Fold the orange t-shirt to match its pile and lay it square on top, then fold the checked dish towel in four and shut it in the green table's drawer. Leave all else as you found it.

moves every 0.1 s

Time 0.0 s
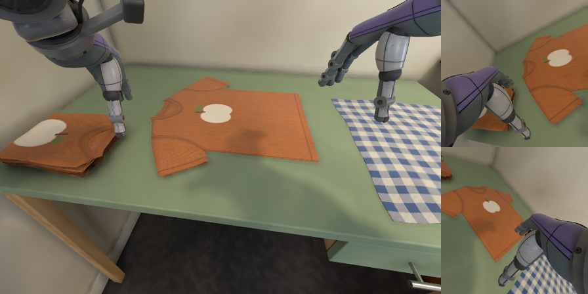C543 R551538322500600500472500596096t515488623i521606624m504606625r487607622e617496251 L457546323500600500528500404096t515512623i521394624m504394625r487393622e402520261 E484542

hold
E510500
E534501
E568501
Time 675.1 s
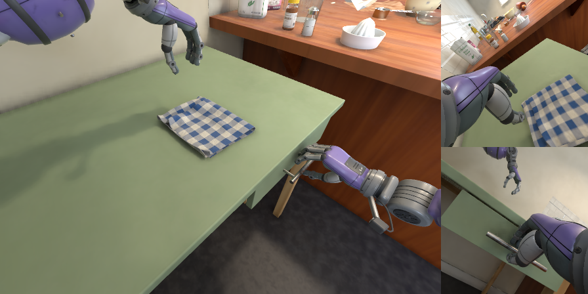C546 R556606333450570550450429550020t515530624i521565625m504564625r488564622e617543248 L478551367503600503431504428045t515483624i521423625m504423625r487422622e414522293 E506546

Rt500504500i500495500m500495500r500495500
Rt500503500i500495500m500495500r500495500
Rt500503500i500495500m500495500r500495500
Rt500503500i500495500m500495500r500495500
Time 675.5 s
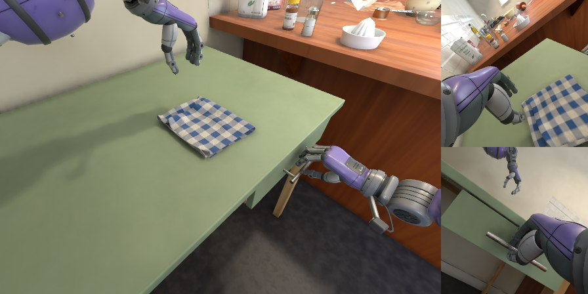C546 R556606333450570550450429550011t515532624i521559625m504559625r488559622e617543248 L478551367503600503431504428045t515483624i521423625m504423625r487422622e414522293 E506546

Rt500499500i500495500m500495500r500495500
R500500500i500495500m500495500r500495500
Ri500495500m500495500r500495500
Rt500506499i500497499m500499499r500498499
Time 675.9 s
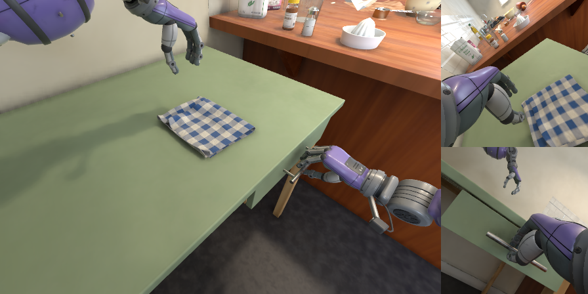C546 R556606333450570550450429550006t515532624i521553626m504552626r487553623e618543248 L478551367503600503431504428045t515483624i521423625m504423625r487422622e414522293 E506546

Rt502520494i499491496m500496497r500496498
Rt503531487i499485492m501493495r501494497
Rt504531485i499483491m501491495
Rt503530486i497484492m501491496r501493497
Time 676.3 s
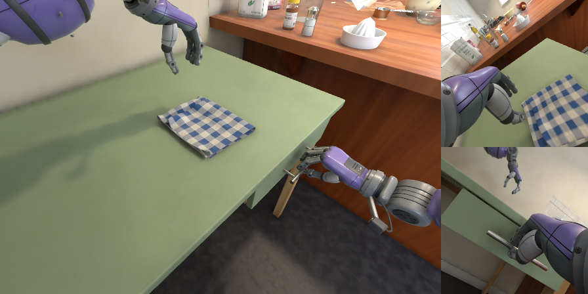C546 R556607333450571550450429550000t516538623i521550624m505550624r488553622e617543248 L478551367503600503431504428045t515483624i521423625m504423625r487422622e414522293 E506546

Rt503528487
Ri498484492
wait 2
R502496498
hold
R504496496
R505496495m500494497r502493497
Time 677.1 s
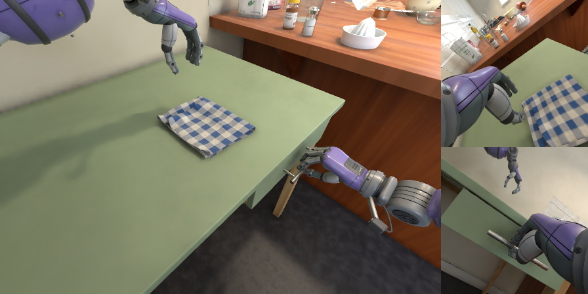C546 R556607333450571550450429550000t515538623i522551624m505549624r487552622e617544248 L478551367503600503431504428045t515483624i521423625m504423625r487422622e415522293 E506546

R507496493
R508496492
R510496490
R511496489t504528486i498484492r500494497
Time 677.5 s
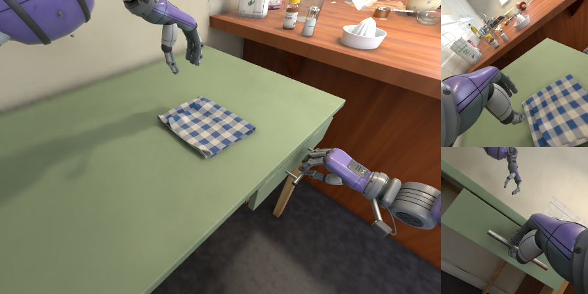C546 R558607332450571550450429550000t515539623i522552625m505550625r488553622e618543246 L478551367503600503431504428045t515483624i521423625m504423625r487422622e415522293 E506546

R512496488
R512496488
R514495487
R515495486i502482492
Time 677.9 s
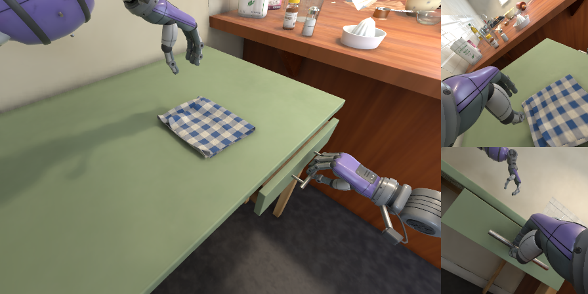C546 R561607328450571550450429550000t514539623i517552624m505550625r487553622e620542243 L478551367503600503431504428045t515483624i521423625m504423625r487422622e415522293 E506546

R515495486
R515495486
R516495484t503527487i498484492
R517495483
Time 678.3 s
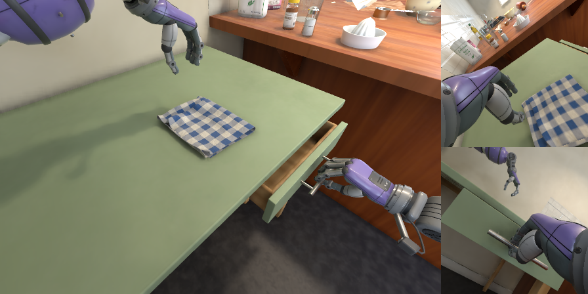C546 R566607323450571550450429550000t515539623i521552625m505550625r487553622e621541238 L478551367503600503431504428045t515483624i521423625m504423625r487422622e415522293 E506546

R517495482
R518495483i500482491
R518495483
R518495483
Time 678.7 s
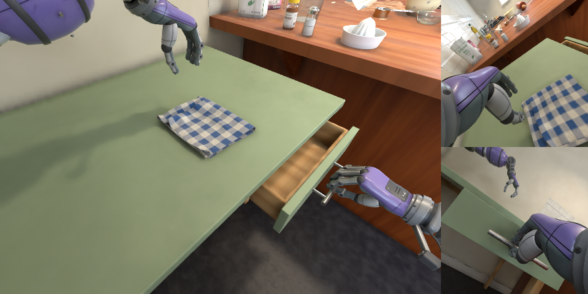C546 R572607317450571550450429550000t515540623i522552625m505550625r487553622e623540233 L478551367503600503431504428045t515483624i521423625m504423625r487422622e415522293 E506546

R517495483i498484492
R517495483
R518495482
R518495483i502482491m500494496
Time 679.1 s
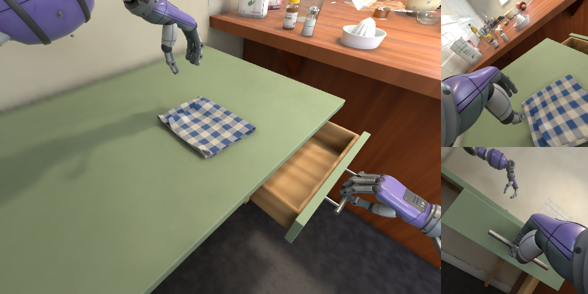C546 R577607312450571550450429550000t514540622i517552624m505550624r487553622e624539228 L478551367503600503431504428045t515483624i521423625m504423625r487422622e415522293 E506546

R518495483
R517495484
R517495483
R517495484t503526487i499483492
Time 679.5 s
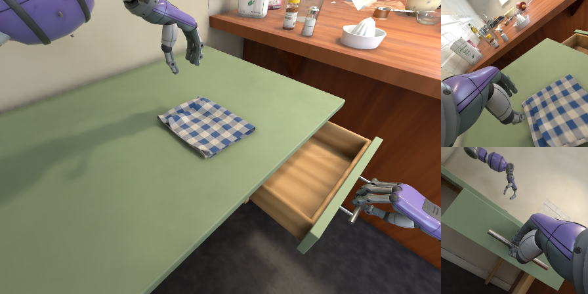C546 R582607306450571550450429550000t515540622i521552625m504550624r487553622e625537223 L478551367503600503431504428045t515483624i521423625m504423625r487422622e414522293 E506546

R516495484
R514495486
R514495487
R513495488
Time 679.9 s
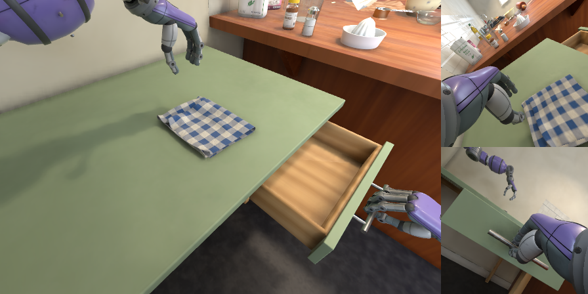C546 R587607302450571550450429550000t515540622i519552625m504550624r487553622e625537220 L478551367503600503431504428045t515483624i521423625m504423625r487422622e414522293 E506546

R512495489i501482491
R510495491
R510495492
R509495492
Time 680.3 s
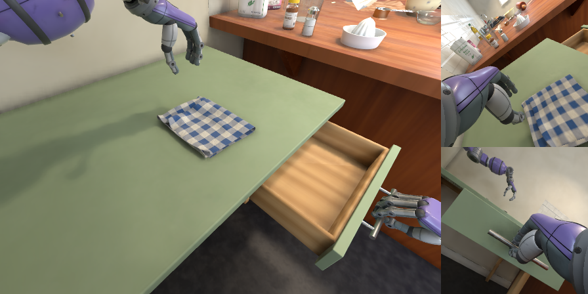C546 R590607299450571550450429550000t515540622i519552625m504550624r487553622e625536218 L478551367503600503431504428045t515483624i521423625m504423625r487422622e415522293 E506546

hold
hold
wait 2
R506495496
R507495494
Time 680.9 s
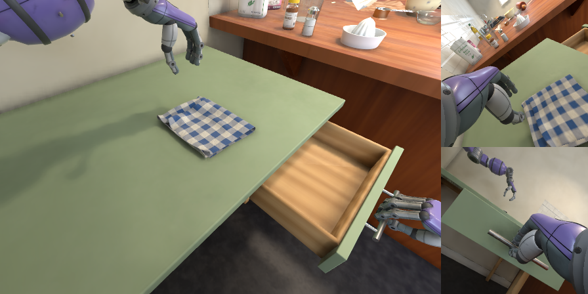C546 R590607298450571550450429550000t515540622i519552624m504550624r487553622e625536217 L478551367503600503431504428045t515483624i521423625m504423625r487422622e414522293 E506546

R508495493
R509495492
R509495492
R509495492
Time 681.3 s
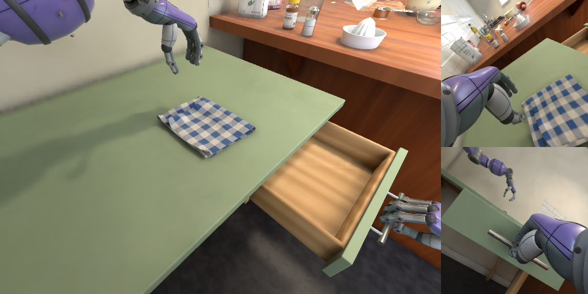C546 R592607296450571550450429550000t515540622i519552624m504550624r487553622e626536216 L478551367503600503431504428045t515483624i521423625m504423625r487422622e414522293 E506546

R508495493
R508495493
R508495493
R509495492
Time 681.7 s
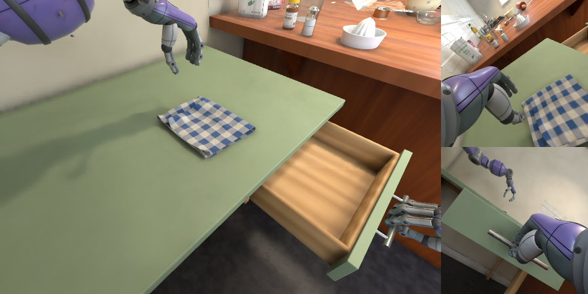C546 R594607295450571550450429550000t515540622i519552624m504550624r487553622e626535215 L478551367503600503431504428045t515483624i521423625m504423625r487422622e414522293 E506546

R509495492
R509495493t502526488i500482491
R508495493
R508495493
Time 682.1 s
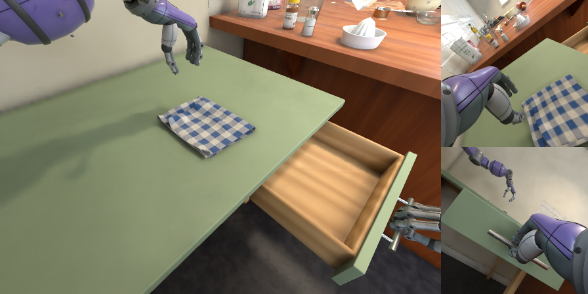C546 R596607293450571550450429550000t515540623i522552625m504550624r487553622e626535214 L478551367503600503431504428045t515483624i521423625m504423625r487422622e414522293 E506546

R508495492i498485493
R508495492
R508495492
R508495492t502526487i496486493
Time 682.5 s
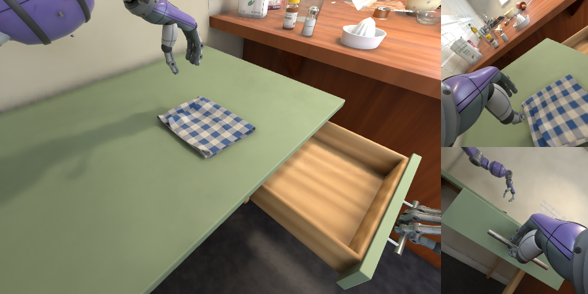C546 R598607291450571550450429550000t515540623i524552625m504550624r487553622e626535213 L478551367503600503431504428045t515483624i521423625m504423625r487422622e414522293 E506546

R508495492
R509495492
R509495492i497484493
R509495492
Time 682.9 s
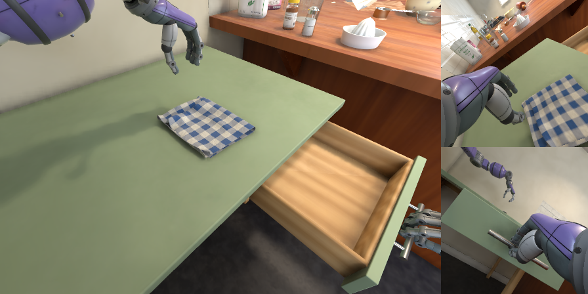C546 R599607290450571550450429550000t515540622i522552625m504550624r487553622e626535212 L478551367503600503431504428045t515483624i521423625m504423625r487422622e414522293 E506546

R508495492
R508495492i495486493m500495497
R508495492
R508495492
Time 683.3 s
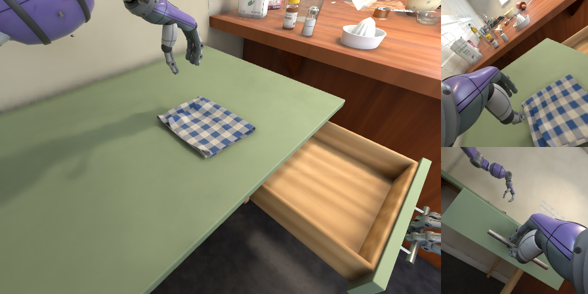C546 R601607288450571550450429550000t515540623i526552625m504550624r487553622e625534211 L478551367503600503431504428045t515483624i521423625m504423625r487422622e414522293 E506546

R508495492
R508495492
R508495492
R508495492t503526487i494485492
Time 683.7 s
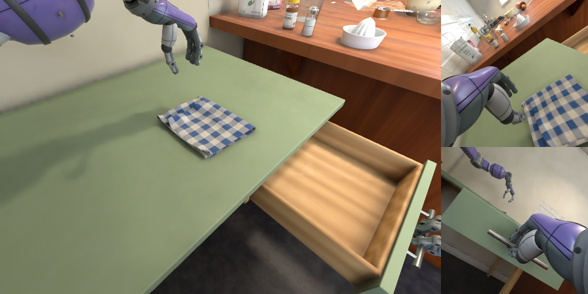C546 R603607286450571550450429550000t515540623i526552625m504550624r487553622e625534210 L478551367503600503431504428045t515483624i521423625m504423625r487422622e414522293 E506546

R508495492
R508494492
R508494492i495483492r502493497
R508494492t504526487i495484492m501493496r501494497
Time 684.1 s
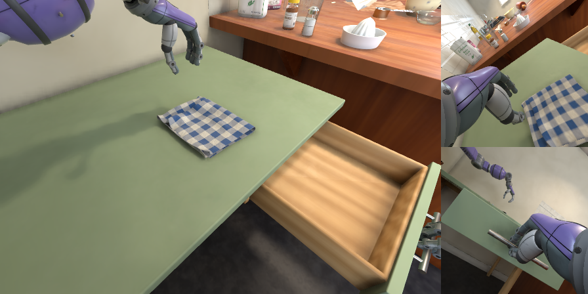C546 R605607284450571550450429550000t515540622i523552625m504550624r487553622e625534210 L478551367503600503431504428045t515483624i521423625m504423625r487422622e414522293 E506546

R509494492
R509494492
R508495492
R508495492
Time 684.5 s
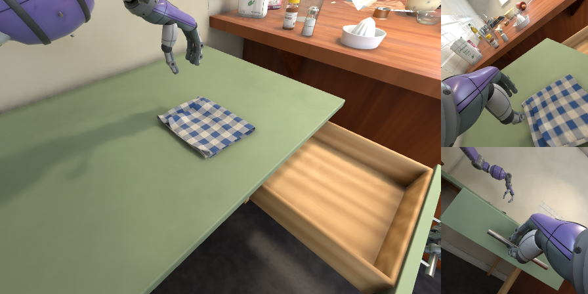C546 R607607282450571550450429550000t516540623i527551624m505549624r487553622e625534209 L478551367503600503431504428045t515483624i521423625m504423625r487422622e414522293 E506546

R508495491
R508495491
R508495491
R508495492
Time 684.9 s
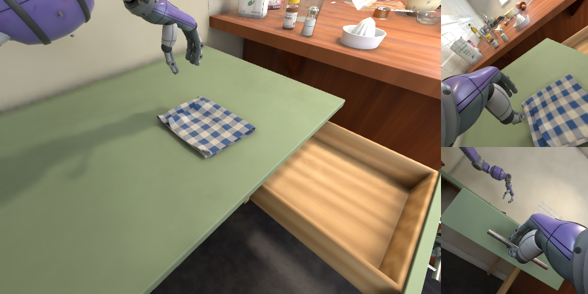C546 R608607281450571550450429550000t516540623i527551624m505549624r487553622e625534209 L478551367503600503431504428045t515483624i521423625m504423625r487422622e414522293 E506546

R508495491
R508495491
R508495491
R507495492
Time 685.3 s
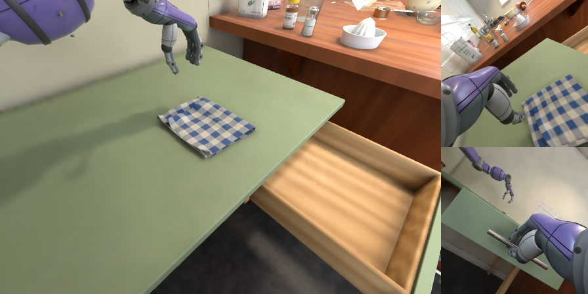C546 R610607279450571550450429550000t516540623i527551624m505549624r487553622e625533208 L478551367503600503431504428045t515483624i521423625m504423625r487422622e414522293 E506546

R508495492
R508495491
R508495491
R508495491
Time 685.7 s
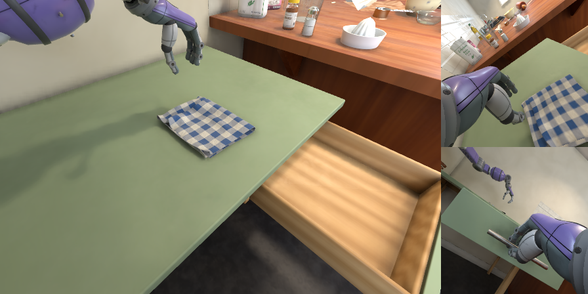C546 R612607277450571550450429550000t516540623i527551624m505549624r487553622e625533208 L478551367503600503431504428045t515483624i521423625m504423625r487422622e414522293 E506546

R507495492
R507494492
R509494491
R510495489
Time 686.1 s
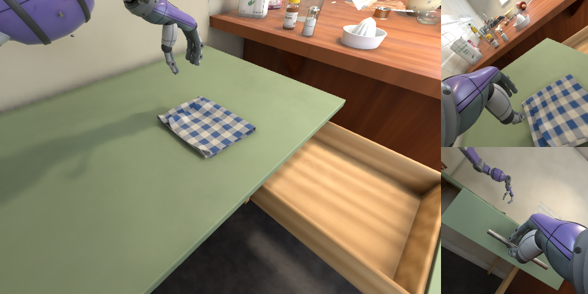C546 R613607276450571550450429550000t516540623i527552625m505550624r487553622e625533208 L478551367503600503431504428045t515483624i521423625m504423625r487422622e415522293 E506546

R500500499
R499499500
R500498498500500500500t503526487i492483493m500493497r501495498
R502497497i493485494m500494497r501497499
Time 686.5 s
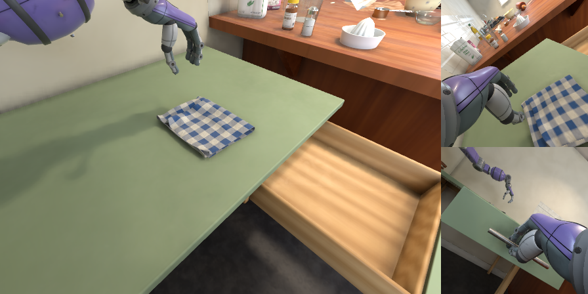C546 R612608277450571550450429550000t516542622i526550624m505548623r487551621e625534209 L478551367502600503431504428045t515483624i521423625m504423625r487422622e414522293 E506546

hold
Rt504526487i495482491
R500500500500500500500
hold
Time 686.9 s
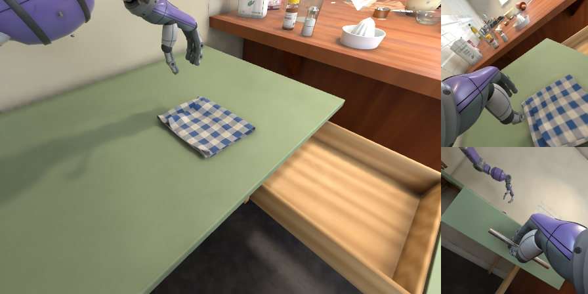C546 R612608277450571550450429550000t515543622i522551625m505547623r488551621e625534209 L478551367503600503431504428045t515483624i521423625m504423625r487422622e414522293 E506546

hold
Ri497483492m500494497
R500500500r500498499
Rt504525487i497482492
Ri498481491
Rt504525488m501494497r500499500
Rt502517492i498487494m501496498
Rt500505498i500497499m500499500
Rt500499499i501502500m499501500r500501500
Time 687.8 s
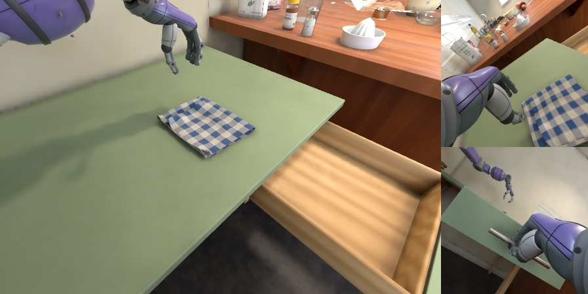C546 R612609277450571550450429550000t515543622i521551625m504547623r487550621e625534209 L478551367503600503431504428045t515483624i521423625m504423625r487422622e414522293 E506546

Rt500498499i501502500m499502500r500502500
Ri500501500r500501500
R501497499t499499500i500501500r500501500
R502495498t499495501i500505500m500505500r500505500
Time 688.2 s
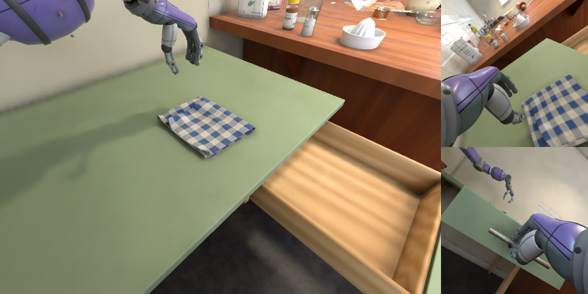C546 R612608277450571550450429550000t515540621i522554625m503549624r487552621e625534209 L478551367503600503431504428045t515483624i521423625m504423625r487422622e414522293 E506546

R502496498t499491502i499508500m500509501r500506500
Rt500490502m500510500r500506500
Rt501494502i499503500m501510501r500506500
Rt501496501i500503500m501507501r500506500
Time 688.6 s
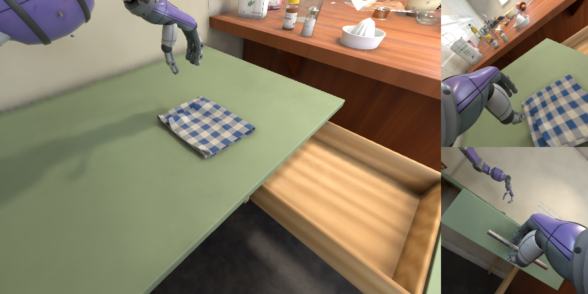C546 R613607277450571550450429550016t515530624i521561625m504560624r487560621e625533208 L478551367503600503431504428045t515483624i521423625m504423625r487422622e414522293 E506546

R500499500t500500501
Rt500499500i500504500m500503500r500504500
R500499500m500502500r500503500
R500499500t500498500i500503500m500503500r500503500
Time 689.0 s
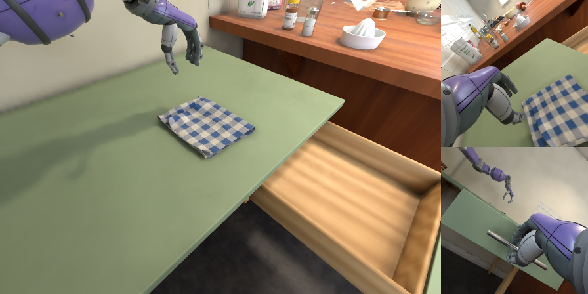C546 R613607277450571550450429550021t515529624i521565625m504565625r487565621e625533208 L478551367503600503431504428045t515483624i521423625m504423625r487422622e414522293 E506546

R500498499t500498500i500503500r500503500
R501497499t500497500i500503500m500503500r500503500
R504494496t500497500
R507490493t500497500i500502500m500503500r500502500
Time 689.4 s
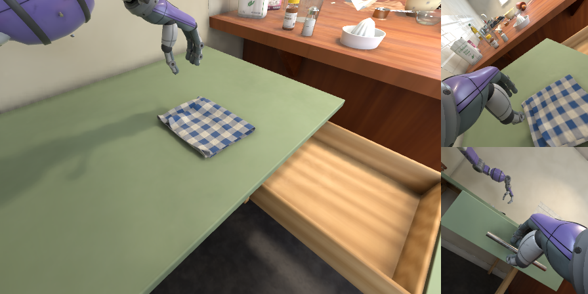C546 R613606276450571550450429550027t515526624i521568625m504568625r487569621e625533207 L478551367503600503431504428045t515483624i521423625m504423625r487422622e414522293 E506546

R510486490
R510485490i500502500
R509488491r500501500
R506491494
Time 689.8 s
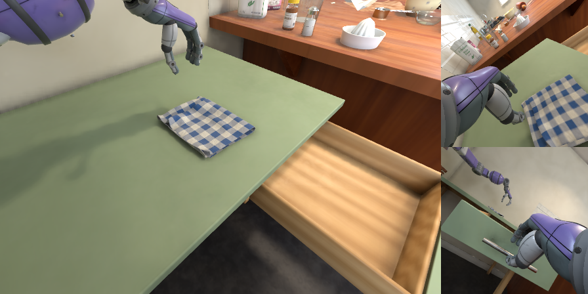C546 R617600272450571550450429550031t515524624i521570625m504570625r487570621e625530202 L478551367503600503431504428045t515483624i521423625m504423625r487422622e414522293 E506546

R503495497
hold
hold
R500492500t500499500
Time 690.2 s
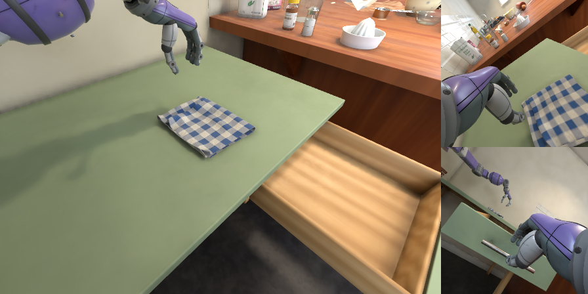C546 R618599271450571550450429550031t515524624i521571625m504570625r487571621e624529201 L478551367503600503431504428045t515483624i521423625m504423625r487422622e414522293 E506546

R499482500500501500500t500498500i500501500m500501500r500501500
R498471500500502499500
R496465501499502498500i500501500m500502500r500502500
R493461502498503498500e490484471
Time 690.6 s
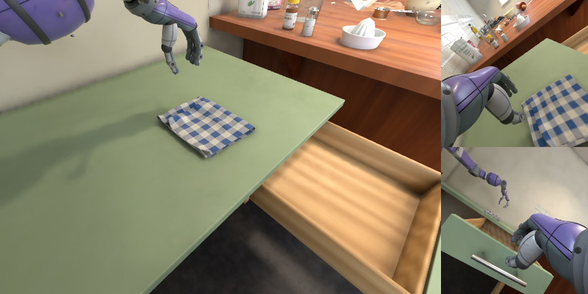C546 R617589272452572550450431552034t514522624i521572625m504571625r487572622e622524193 L478551367503600503431504428045t515483624i521423625m504423625r487422622e414522293 E506546

R491461504498503498500t501499500i500501500e489485473
R488463508498504498500
R485468512497504497500t500498500i500501500m500501500r500501500
R479471518496505497500
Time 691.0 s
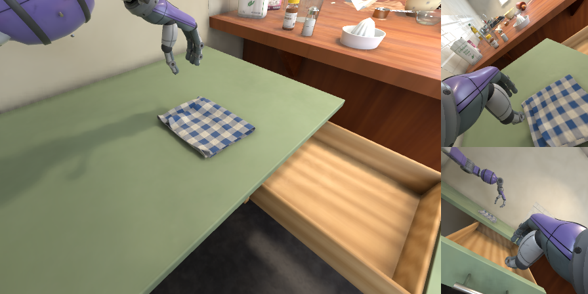C546 R613574275457576550450435557036t515521624i521573625m504573625r487573622e618518184 L478551367503600503431504428045t515483624i521423625m504423625r487422622e414522293 E506546

R473473524495506496500i500501500m500501500r500501500
R468476528495506496500t500499500m500501500
R465478531494507496500i500501500r500501500
R465483531494507496500
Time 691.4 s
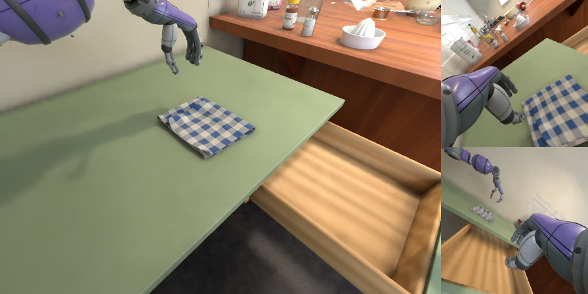C546 R600564285466582546452443566039t515520624i521574625m504574625r487574622e616511183 L478551367502600503431504428045t515483624i521423625m504423625r487422622e415522293 E506546

R466486530495507496500t500499500i500501500m500501500
R465489530495507497500
R467491528495508497500r500501500
R467492528495508497500
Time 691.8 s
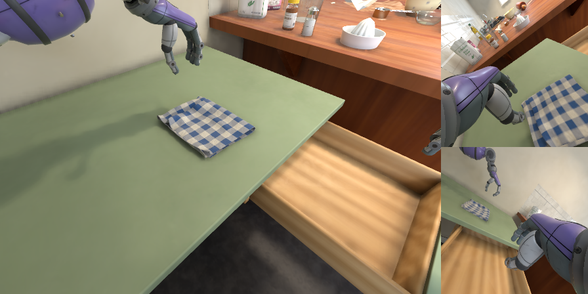C546 R585559299477588542457452577040t515519624i521574625m504575625r487575622e617503191 L478551367502600503431504428045t515483624i521423625m504423625r487422622e414522293 E506546

R467492528495509497500
R466493529495509497500
R465494529494509498500t500499500i500501500
R466496527495508498500
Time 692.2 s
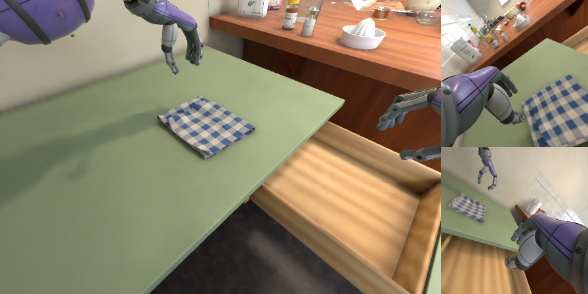C546 R571556310486592536465461585041t515519624i521575625m504575625r487576622e614488209 L478551367502600503431504428045t515483624i521423625m504423625r487422622e414522293 E506546

R469498524496508499500e479469547
R476499519497507499500e480476538
R482499514497505499500
R491500508
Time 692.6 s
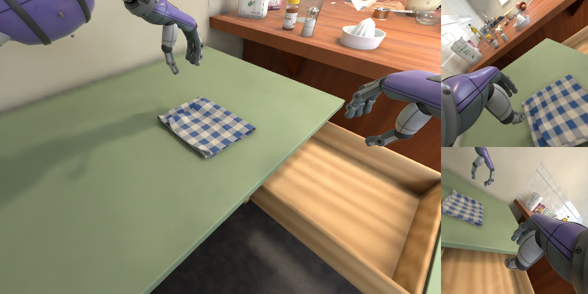C546 R562556317491594533472466590042t515518624i521575625m504575625r487576622e605477226 L478551367502600503431504428045t515483624i521423625m504423625r487422622e415522293 E506546

hold
hold
hold
hold
hold
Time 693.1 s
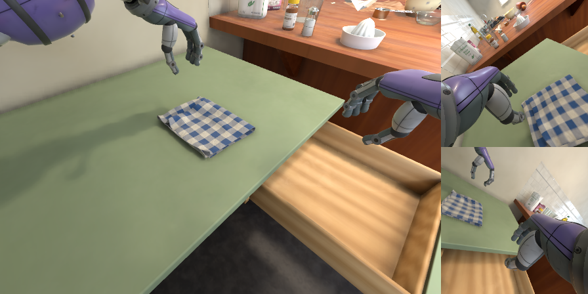C546 R561556317490594533472466590042t515518624i521575625m504575625r487576622e605477227 L478551367503600503431504428045t515483624i521423625m504423625r487422622e414522293 E506546

R501500500
R503498500501502501500
R507496501501504502500
R512494502502506504500
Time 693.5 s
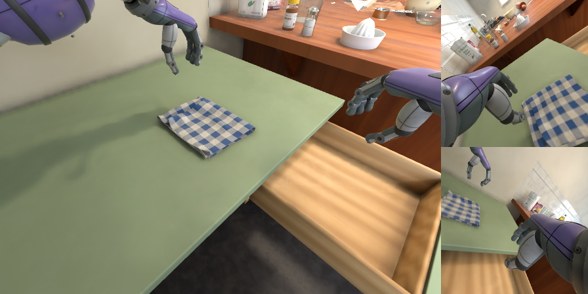C546 R563555318490593534476464590042t515518624i521575625m504575625r487576622e605477226 L478551367503600503431504428045t515483624i521423625m504423625r487422622e414522293 E506546

R517492503503508505500
R522490503503510506500
R526489502503513508500
R530488502504515510500
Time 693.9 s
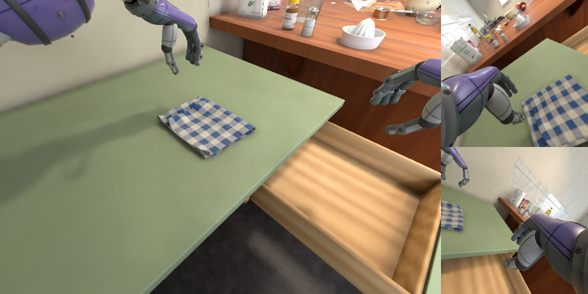C546 R573550319486590541495458591042t515518624i521575625m504575625r487576622e609480220 L478551367503600503431504428045t515483624i521423625m504423625r487422622e415522293 E506546

R532488501505516512500e515520476
R533490500504517514500e516525476
R533493499504518516500e515527477
R532496498503518518500e515530479
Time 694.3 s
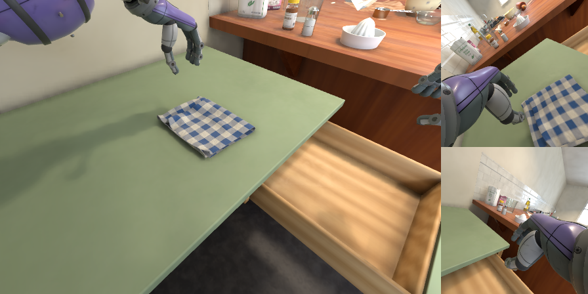C546 R584546319480585549522455587042t515518624i521575625m504575625r487576622e615490210 L478551367503600503431504428045t515483624i521423625m504423625r487422622e414522293 E506546

R528501498503517519500e515533482
R525505499502516521500e515537485
R518510501501515522500e514540491
R510513504499513523500e513543498
